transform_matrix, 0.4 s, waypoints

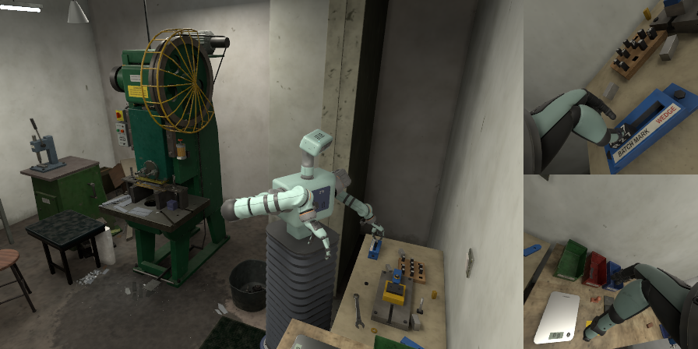R 430 -317 1374, 1 0 -100, 100 0 1, 81, tips 13 -10 103, 18 89 104, 3 90 105. L 80 533 938, 0 2 -100, -84 -54 -1, 10, tips 13 -24 104, 13 -55 105, 5 -38 57. Base. Camera 1184 -1066 2083, -78 51 -37, 55 83 0
right matrix: 0.002 1.000 0.007 0.430 1.000 -0.002 0.001 -0.317 0.001 0.007 -1.000 1.374; gripper: 0.081; thumb: 0.013 -0.010 0.103; index: 0.018 0.089 0.104; middle: 0.003 0.090 0.105
left matrix: 0.542 -0.840 0.000 0.080 -0.840 -0.542 0.022 0.533 -0.018 -0.012 -1.000 0.938; gripper: 0.010; thumb: 0.013 -0.024 0.104; index: 0.013 -0.055 0.105; middle: 0.005 -0.038 0.057
base: 0.000 0.000 0.000

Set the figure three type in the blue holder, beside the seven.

right matrix: 0.002 1.000 0.006 0.430 1.000 -0.002 0.001 -0.317 0.002 0.006 -1.000 1.374
left matrix: 0.569 -0.822 -0.005 0.222 -0.822 -0.569 0.011 0.553 -0.012 -0.002 -1.000 0.956; gripper: 0.011; thumb: 0.013 -0.022 0.104; index: 0.012 -0.056 0.105; middle: 0.005 -0.036 0.062
